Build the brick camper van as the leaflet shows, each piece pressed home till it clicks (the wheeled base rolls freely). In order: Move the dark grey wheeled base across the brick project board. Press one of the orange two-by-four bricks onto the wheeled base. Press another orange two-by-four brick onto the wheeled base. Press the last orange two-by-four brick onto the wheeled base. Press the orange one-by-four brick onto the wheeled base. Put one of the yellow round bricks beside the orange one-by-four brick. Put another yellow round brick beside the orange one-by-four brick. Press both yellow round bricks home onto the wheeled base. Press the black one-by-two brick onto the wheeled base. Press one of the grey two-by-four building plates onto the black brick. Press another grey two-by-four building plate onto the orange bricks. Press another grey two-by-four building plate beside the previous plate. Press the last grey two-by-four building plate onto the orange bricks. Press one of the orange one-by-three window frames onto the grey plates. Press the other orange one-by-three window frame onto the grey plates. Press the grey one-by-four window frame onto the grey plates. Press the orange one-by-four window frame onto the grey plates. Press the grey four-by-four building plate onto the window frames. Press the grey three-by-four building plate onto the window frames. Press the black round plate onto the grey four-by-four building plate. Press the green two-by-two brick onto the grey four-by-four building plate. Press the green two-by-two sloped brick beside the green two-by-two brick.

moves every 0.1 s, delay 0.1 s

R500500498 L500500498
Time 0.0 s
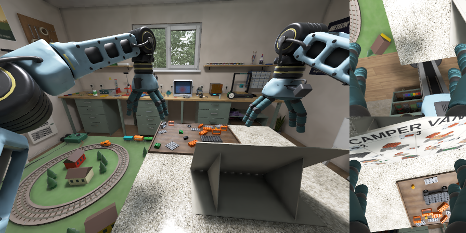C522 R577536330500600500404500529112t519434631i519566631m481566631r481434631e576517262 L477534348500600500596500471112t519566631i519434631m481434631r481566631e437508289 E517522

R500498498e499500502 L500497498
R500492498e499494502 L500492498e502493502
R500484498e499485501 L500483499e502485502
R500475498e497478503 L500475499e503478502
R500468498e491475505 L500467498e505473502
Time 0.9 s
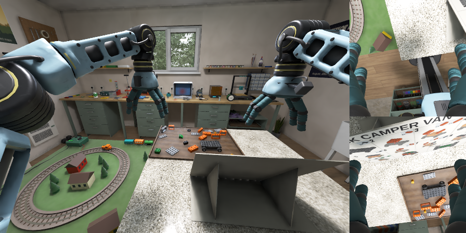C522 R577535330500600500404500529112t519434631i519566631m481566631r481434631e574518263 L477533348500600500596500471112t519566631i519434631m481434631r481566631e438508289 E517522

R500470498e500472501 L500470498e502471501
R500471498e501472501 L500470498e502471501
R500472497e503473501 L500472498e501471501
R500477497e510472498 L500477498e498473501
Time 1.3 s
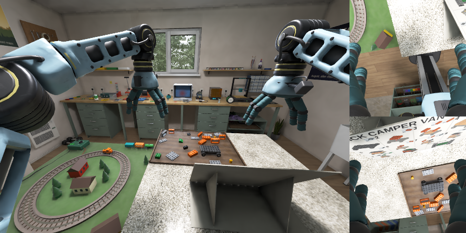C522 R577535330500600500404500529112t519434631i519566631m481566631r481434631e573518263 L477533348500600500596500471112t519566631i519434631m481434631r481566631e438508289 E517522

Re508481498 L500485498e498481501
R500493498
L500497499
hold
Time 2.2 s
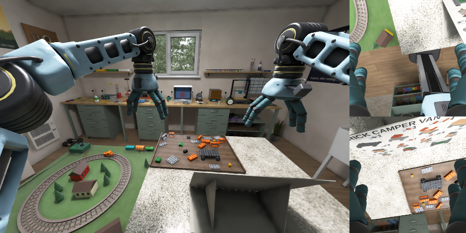C522 R577536330500600500404500529112t519434631i519566631m481566631r481434631e576517262 L477534348500600500596500471112t519566631i519434631m481434631r481566631e437508288 E517522

E542555
E565585
E577601
E573596
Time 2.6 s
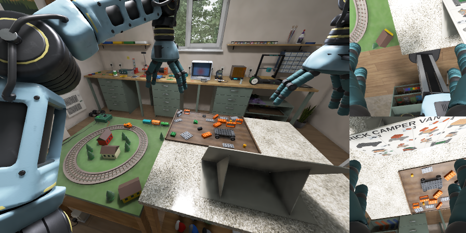C535 R594530316500600500411500546112t519434631i519566631m481566631r481434631e581511250 L499528352500600500589500454112t519566631i519434631m481434631r481566631e450502301 E527535

E553570
hold
hold
hold
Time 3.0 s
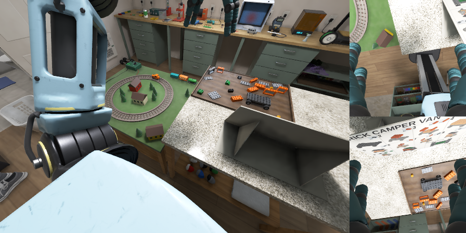C552 R612524298500600500423500564112t519434631i519566631m481566631r481434631e585505236 L527522354500600500577500436112t519566631i519434631m481434631r481566631e468495314 E540552

hold
hold
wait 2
B500496497
B502486488
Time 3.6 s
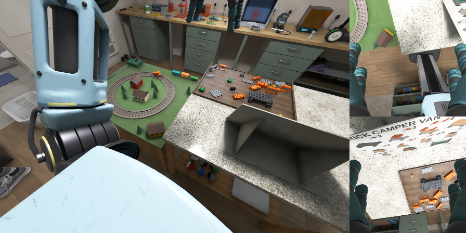C552 R612524297500600500424500565112t519434631i519566631m481566631r481434631e585505235 L528521354500600500576500435112t519566631i519434631m481434631r481566631e468495315 E540553

B503473477
B504461466
B505450458
B505443452
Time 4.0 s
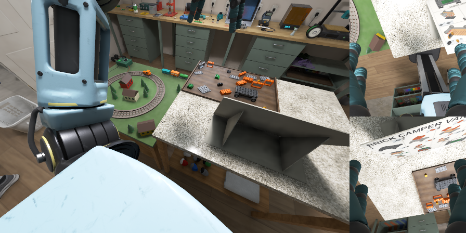C553 R613523296500600500424500565112t519434631i519566631m481566631r481434631e584505236 L529522353500600499576499435112t519566631i519434631m481434631r481566631e467495314 E540553

B505440449
B505440449
B505444452
B504451458
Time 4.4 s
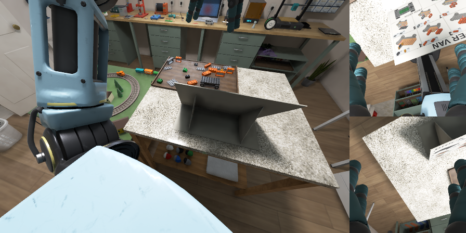C552 R612524297500600500424500565112t519434631i519566631m481566631r481434631e581505238 L528521354500600500576500435112t519566631i519434631m481434631r481566631e463495316 E540553

B504461466
B503472476
B502485488
B502494495
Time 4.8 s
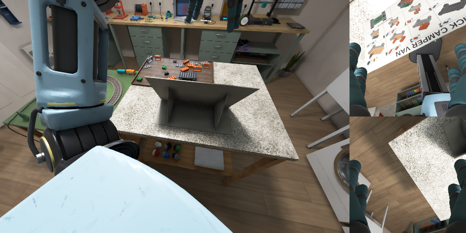C552 R612524297499600500424499565112t519434631i519566631m481566631r481434631e582505237 L527521354499600500576501435112t519566631i519434631m481434631r481566631e465495316 E540553

B506495495
B512490491
B519483485
B524476480
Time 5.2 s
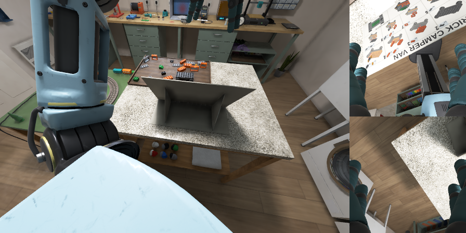C553 R613523297501600500424501565112t519434631i519566631m481566631r481434631e586505235 L528522354501600500576499435112t519566631i519434631m481434631r481566631e469495314 E540553

B530470475
B534465471
B538462468
B542458465
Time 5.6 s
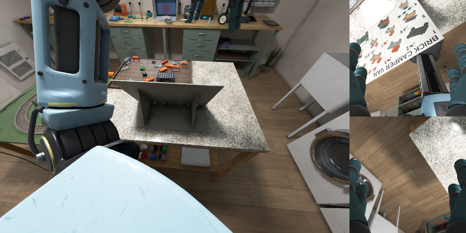C552 R613524297500600500424500565112t519434631i519566631m481566631r481434631e582505236 L528522354500600500576500435112t519566631i519434631m481434631r481566631e465495314 E540553

B545455462
B547452460
B548450459
B550449458
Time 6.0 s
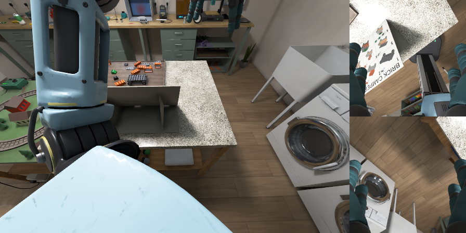C553 R613524297500600500424500565112t519434631i519566631m481566631r481434631e581505236 L528522354500600500576500435112t519566631i519434631m481434631r481566631e464495313 E540553

B550449457
B549450458
B548451459
B546453461
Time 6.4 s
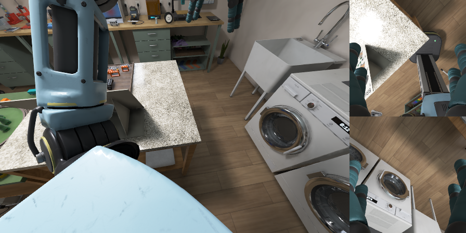C553 R612524297500600500424500565112t519434631i519566631m481566631r481434631e580505236 L528521354500600500576500435112t519566631i519434631m481434631r481566631e463495313 E540553

B543456463
B540459466
B537463469
B532468473
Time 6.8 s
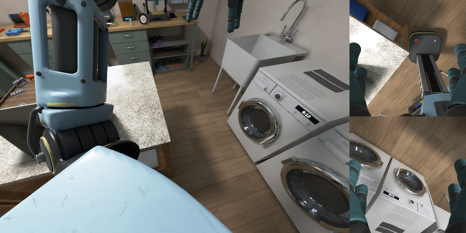C552 R612524297500600500424500565112t519434631i519566631m481566631r481434631e581505235 L528521353500600500576500435112t519566631i519434631m481434631r481566631e463495314 E540553

B527474477
B522479482
B516484487
B510490492
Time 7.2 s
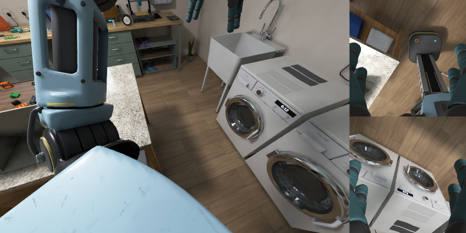C552 R612524297500600500424500565112t519434631i519566631m481566631r481434631e582505235 L528521353500600500576500435112t519566631i519434631m481434631r481566631e465495314 E540553

hold
B504500501
B508500505
B514500509
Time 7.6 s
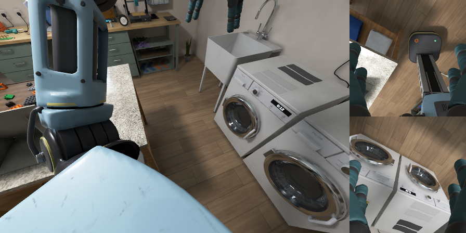C552 R612523297500600500424500565112t519434631i519566631m481566631r481434631e585505235 L528521354500600500576500435112t519566631i519434631m481434631r481566631e468495315 E540553

B519501512
B525501515
B531501519
B535501522
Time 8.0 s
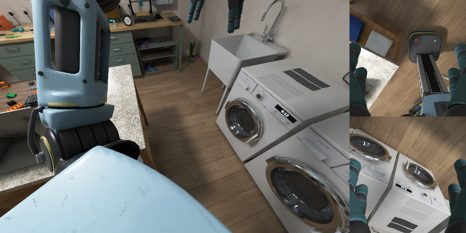C552 R613524297500600500424500565112t519434631i519566631m481566631r481434631e584505234 L528522354500600500576500435112t519566631i519434631m481434631r481566631e468495314 E540553

B539501525
B543501527
B547502529
B550502531
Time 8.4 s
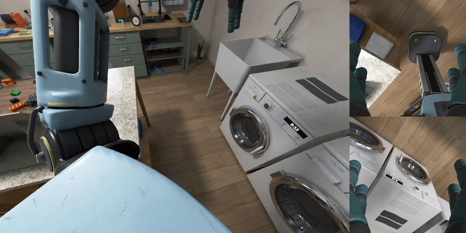C552 R612524297500600500424500565112t519434631i519566631m481566631r481434631e583505233 L528521354500600500576500435112t519566631i519434631m481434631r481566631e468495313 E540553

B552502533
B554502534
B555503534
B556503535
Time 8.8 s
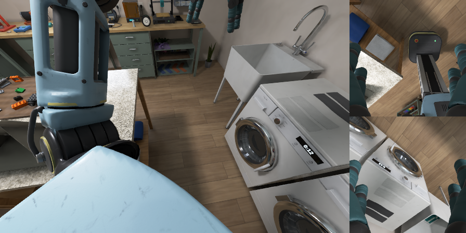C552 R612524297500600500424500565112t519434631i519566631m481566631r481434631e583505232 L528521354500600500576500435112t519566631i519434631m481434631r481566631e468495313 E540553

B556502535
B555502535
B554502534
B552502533
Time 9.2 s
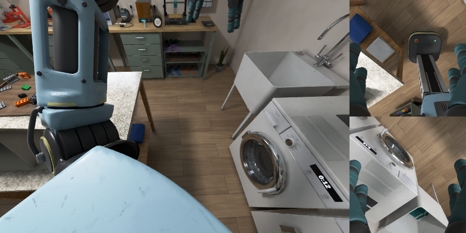C552 R612524297500600500424500565112t519434631i519566631m481566631r481434631e583505232 L528521354500600500576500435112t519566631i519434631m481434631r481566631e467495313 E540553

B550502531
B547502529
B544502527
B540502525
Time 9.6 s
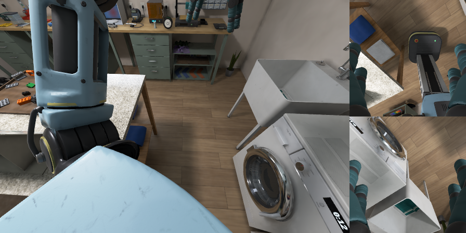C552 R612524297500600500424500565112t519434631i519566631m481566631r481434631e583505232 L528521354500600500576500435112t519566631i519434631m481434631r481566631e467495313 E540553

B535501522
B530501519
B525501516
B520501513
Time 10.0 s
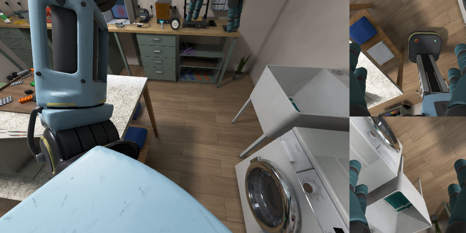C553 R612524297500600500424500565112t519434631i519566631m481566631r481434631e583505233 L528521353500600500576500435112t519566631i519434631m481434631r481566631e467495313 E540553

B515500509
B509500506
hold
B504500503
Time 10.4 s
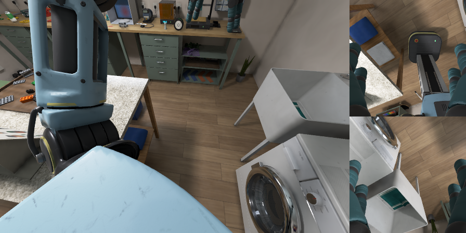C553 R612524297500600500424500565112t519434631i519566631m481566631r481434631e584504234 L528522353500600500576500435112t519566631i519434631m481434631r481566631e467495314 E540553

B509501506
B516503511
B522504516
B527505520
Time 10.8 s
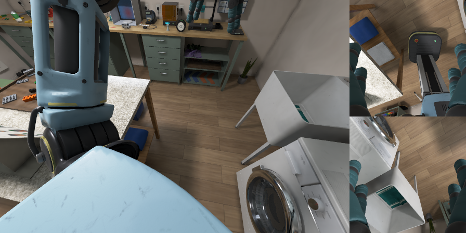C552 R613524297500600500424500565112t519434631i519566631m481566631r481434631e585505235 L528521354500600500576500435112t519566631i519434631m481434631r481566631e469495315 E540553

B532506524
B537508528
B542509531
B546509534
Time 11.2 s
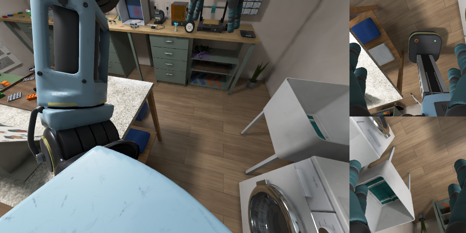C552 R612524297500600500424500565112t519434631i519566631m481566631r481434631e584505233 L528521354500600500576500435112t519566631i519434631m481434631r481566631e468495314 E540553

B549510536
B551511538
B553511540
B555511541
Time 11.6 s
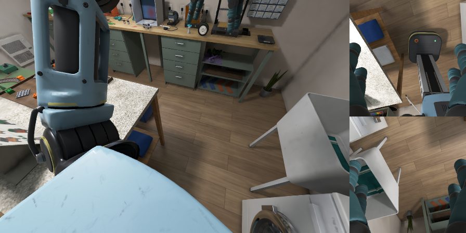C552 R612524297500600500424500565112t519434631i519566631m481566631r481434631e583505232 L528522354500600500576500435112t519566631i519434631m481434631r481566631e468495313 E540553

B556511541
B555512541
B554512541
B553511539
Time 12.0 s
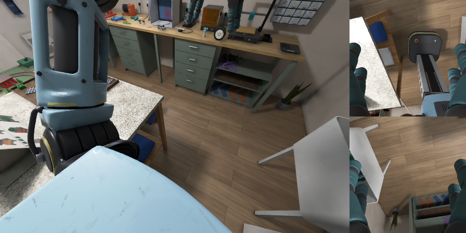C552 R612524297500600500424500565112t519434631i519566631m481566631r481434631e583505231 L528521354500600500576500435112t519566631i519434631m481434631r481566631e468495312 E540553

B551510538
B548510536
B545509533
B541508530
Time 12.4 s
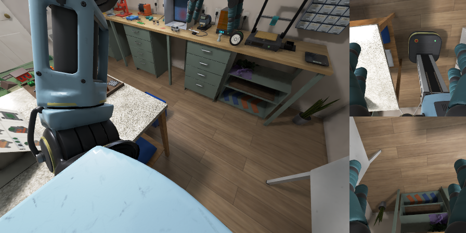C553 R612524297500600500424500565112t519434631i519566631m481566631r481434631e583505231 L528521354500600500576500435112t519566631i519434631m481434631r481566631e468495312 E540553

B536507527
B531506523
B526505519
B521504515
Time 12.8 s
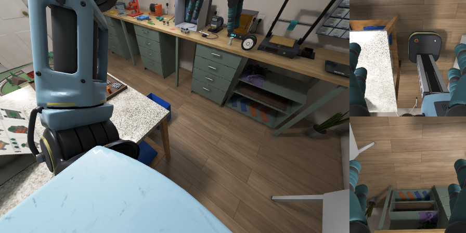C553 R612524297500600500424500565112t519434631i519566631m481566631r481434631e584505232 L528521353500600500576500435112t519566631i519434631m481434631r481566631e467495313 E540553

B514503511
B508501506
B504500503
B505499504
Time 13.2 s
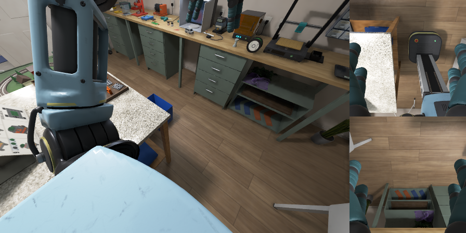C553 R612524297500600500424500565112t519434631i519566631m481566631r481434631e584504234 L528522353500600500576500435112t519566631i519434631m481434631r481566631e468495313 E540553

B511497509
B518495514
B525493520
B531492524
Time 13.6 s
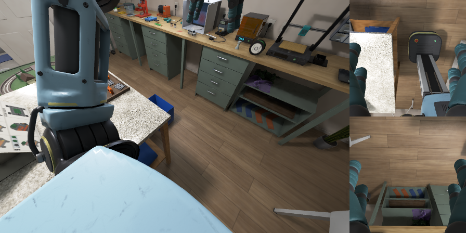C552 R613524297500600500424500565112t519434631i519566631m481566631r481434631e585505235 L528521354500600500576500435112t519566631i519434631m481434631r481566631e469495315 E540553

B537491529
B542491532
B546490536
B549489538
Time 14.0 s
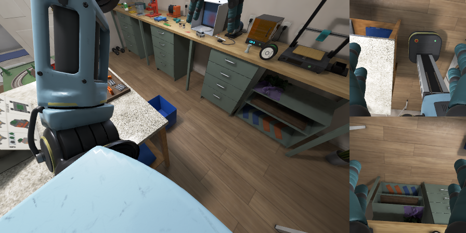C552 R612524297500600500424500565112t519434631i519566631m481566631r481434631e583505233 L528521354500600500576500435112t519566631i519434631m481434631r481566631e468495314 E540553

B552488541
B554487542
B555487543
B555487543
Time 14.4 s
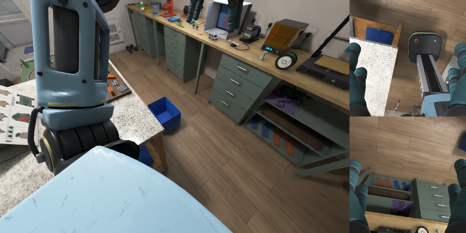C552 R612524297500600500424500565112t519434631i519566631m481566631r481434631e582505232 L528522354500600500576500435112t519566631i519434631m481434631r481566631e467495313 E540553

B554488542
B553488541
B551488540
B547489537
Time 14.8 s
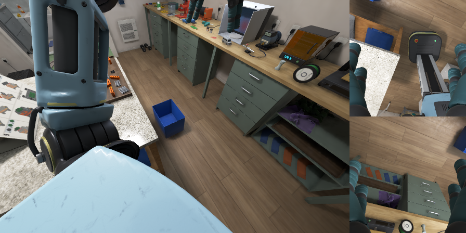C552 R612524297500600500424500565112t519434631i519566631m481566631r481434631e582505232 L528521354500600500576500435112t519566631i519434631m481434631r481566631e467495313 E540553

B543490534
B538491530
B533492526
B527493521
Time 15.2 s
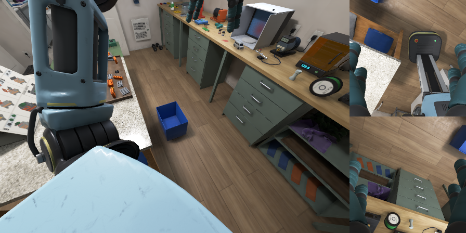C553 R612524297500600500424500565112t519434631i519566631m481566631r481434631e583505233 L528521353500600500576500435112t519566631i519434631m481434631r481566631e467495313 E540553

B521495517
B515496512
B508498506
B504499503
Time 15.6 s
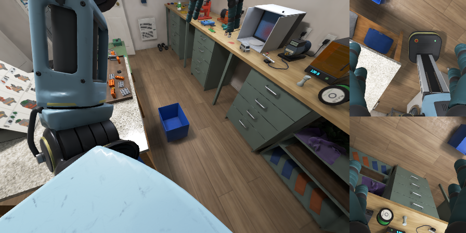C553 R612524297500600500424500565112t519434631i519566631m481566631r481434631e584504234 L528521353500600500576500435112t519566631i519434631m481434631r481566631e467495314 E540553

B505498507
B510494514
B517491522
B524489530
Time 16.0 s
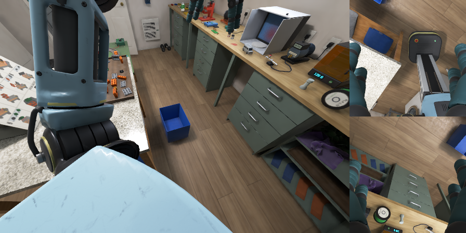C552 R612523297500600500424500565112t519434631i519566631m481566631r481434631e585505235 L528521354500600500576500435112t519566631i519434631m481434631r481566631e469495315 E540553

B529486537
B534484544
B539482550
B543481555
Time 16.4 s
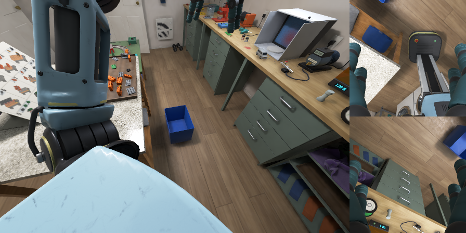C552 R612524297500600500424500565112t519434631i519566631m481566631r481434631e583505233 L528522354500600500576500435112t519566631i519434631m481434631r481566631e468495314 E540553

B546479560
B550478564
B553477568
B555476570
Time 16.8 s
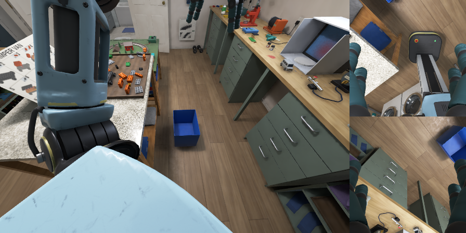C552 R612524297500600500424500565112t519434631i519566631m481566631r481434631e582505233 L528521354500600500576500435112t519566631i519434631m481434631r481566631e468495315 E540553

B556475572
B557475573
B558475573
B557476572
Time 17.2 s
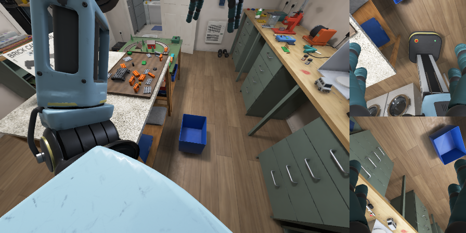C552 R612524297500600500424500565112t519434631i519566631m481566631r481434631e582505232 L528521354500600500576500435112t519566631i519434631m481434631r481566631e468495314 E540553

B555476571
B553477569
B551478565
B548479561
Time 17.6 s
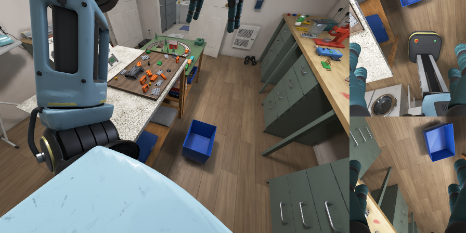C552 R612524297500600500424500565112t519434631i519566631m481566631r481434631e582505232 L528521354500600500576500435112t519566631i519434631m481434631r481566631e467495314 E540553

B544480556
B539482551
B535484545
B530486539
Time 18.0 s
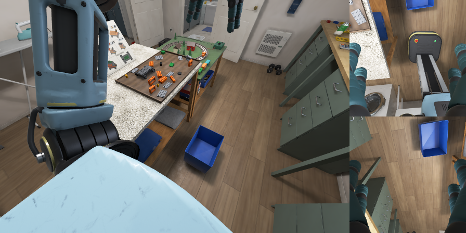C552 R612524297500600500424500565112t519434631i519566631m481566631r481434631e582505232 L528521354500600500576500435112t519566631i519434631m481434631r481566631e467495314 E540553

B524488532
B518491524
B513494516
B507496509
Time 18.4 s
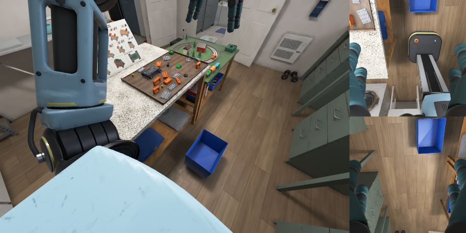C553 R612524297500600500424500565112t519434631i519566631m481566631r481434631e583505234 L528521353500600500576500435112t519566631i519434631m481434631r481566631e467495314 E540553

hold
hold
hold
hold
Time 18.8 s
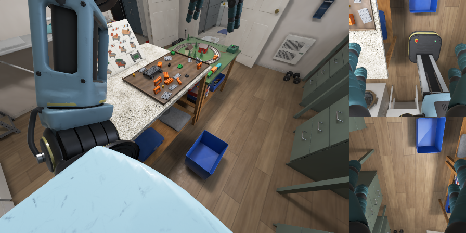C552 R612523297500600500424500565112t519434631i519566631m481566631r481434631e585505235 L528521354500600500576500435112t519566631i519434631m481434631r481566631e468495315 E540553

hold
hold
B503496500
B507490500
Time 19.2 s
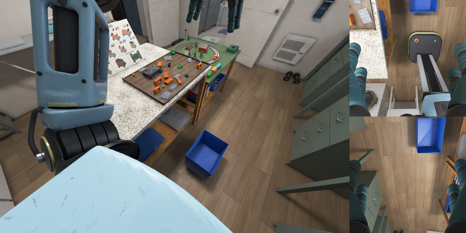C552 R612524297500600500424500565112t519434631i519566631m481566631r481434631e584505235 L528522354500600500576500435112t519566631i519434631m481434631r481566631e468495314 E540553

B513482501
B519475501
B524468501
B528463501
